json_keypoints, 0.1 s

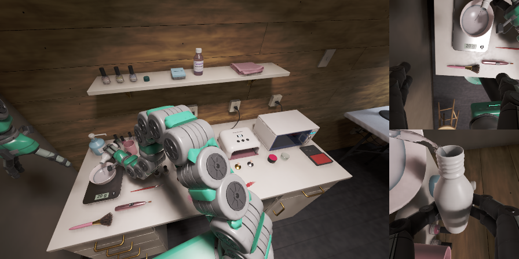R 684 204 862, 79 59 -17, 15 8 99, 38, tips 0 -27 145, 12 26 146, -12 29 146. L 491 342 1062, 0 0 -100, -16 -99 0, 126, tips 0 75 145, 12 -74 147, -12 -74 147. Camera 27 -32 1498, 69 -28 -67, -38 -92 0
{"right": {"points": [588.8, 133.1, 882.6, 679.5, 201.2, 833.9, 688.1, 206.0, 890.9], "thumb": [0.0, -27.2, 145.3], "index": [11.5, 26.5, 146.4], "middle": [-11.5, 28.8, 146.2]}, "left": {"points": [491.1, 341.4, 1181.8, 479.2, 269.9, 1061.5, 503.1, 414.0, 1062.2], "thumb": [0.0, 75.1, 145.4], "index": [11.5, -74.1, 146.5], "middle": [-11.5, -74.1, 146.5]}}

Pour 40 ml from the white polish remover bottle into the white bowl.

{"right": {"points": [587.7, 133.6, 882.1, 679.8, 202.1, 841.1, 685.9, 205.8, 883.8], "thumb": [0.0, -13.3, 141.3], "index": [11.5, 18.1, 143.9], "middle": [-11.5, 18.4, 143.5]}}
